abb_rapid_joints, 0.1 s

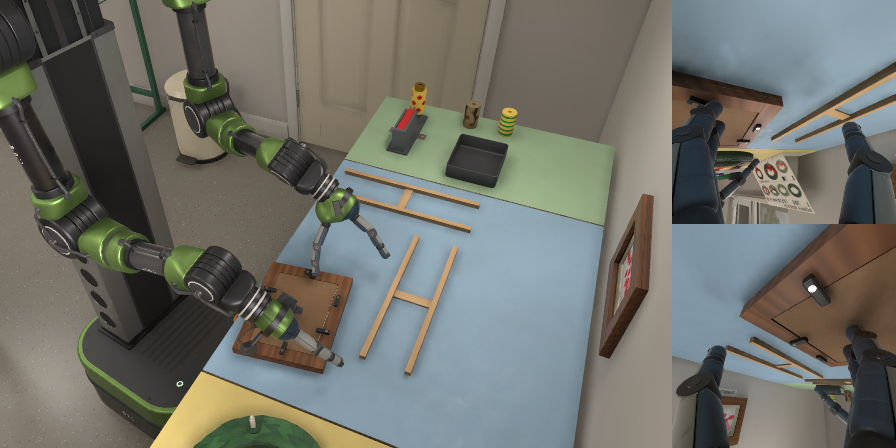R joints -4 1 102 7 -45 -145, 608 -110 809, 33 50 -80, -92 37 -15, 126, tips 0 -75 146, 12 74 147, -12 74 147. L joints -18 -6 111 -31 -53 -103, 565 85 815, 49 -34 -80, 74 66 17, 126, tips 0 75 145, 12 -74 146, -12 -74 147. Torso joints 565. Base. Camera 994 -627 1722, -39 60 -69, 84 54 0
T_ROB_R: MoveAbsJ [-3.8,1.4,102.4,6.9,-45.2,-145.3], vmax, fine, tool0;
T_ROB_R: g_MoveTo 126.1;
T_ROB_R: Set_thumb [0.0,-75.0,145.6];
T_ROB_R: Set_index [11.5,74.2,146.7];
T_ROB_R: Set_middle [-11.5,74.2,146.6];
T_ROB_L: MoveAbsJ [-18.2,-5.8,110.8,-31.4,-53.3,-102.9], vmax, fine, tool0;
T_ROB_L: g_MoveTo 126.1;
T_ROB_L: Set_thumb [0.0,75.5,145.3];
T_ROB_L: Set_index [11.5,-73.7,146.4];
T_ROB_L: Set_middle [-11.5,-74.0,146.6];
Set_torso [564.7];
Set_base [0.0,0.0,0.0];

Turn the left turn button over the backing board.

T_ROB_R: MoveAbsJ [-4.2,0.7,102.0,6.2,-43.1,-145.5], vmax, fine, tool0;
T_ROB_R: Set_thumb [0.0,-75.0,145.7];
T_ROB_R: Set_index [11.5,71.5,147.9];
T_ROB_R: Set_middle [-11.5,74.5,146.6];
T_ROB_L: MoveAbsJ [-20.6,-4.7,109.6,-33.7,-54.4,-100.3], vmax, fine, tool0;
T_ROB_L: Set_thumb [0.0,75.3,145.6];
T_ROB_L: Set_index [11.5,-73.4,147.0];
T_ROB_L: Set_middle [-11.5,-74.4,146.3];
